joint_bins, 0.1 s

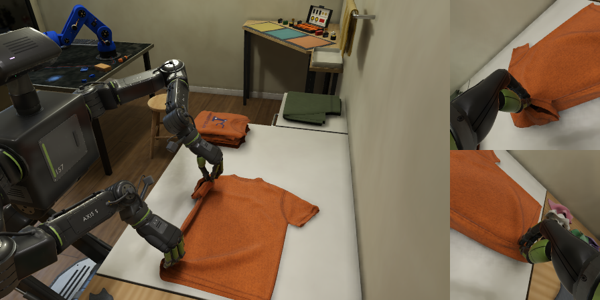R joints 97 44 -106 122 50 -75 89, 469 -138 50, 0 -1 -100, 100 -4 0, 0, tips 17 45 122, 22 58 125, 4 55 124, -13 51 121, -28 54 109. L joints 102 44 -103 116 59 -74 82, 496 147 93, -1 0 -100, -100 -5 1, 0, tips 13 -39 125, 17 -51 126, 4 -50 125, -13 -47 122, -28 -49 109. Torso joints 326. Base. Camera 771 -657 776, -22 80 -56, 97 26 -2

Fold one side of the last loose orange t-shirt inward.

127 127 128 125 128 128 128 0 128 128 128 128 128 128 128 128 128 128 128 128 128 128 128 126 127 128 121 128 136 116 0 128 128 128 128 128 128 128 128 128 128 128 128 128 128 128 128 128 128 128
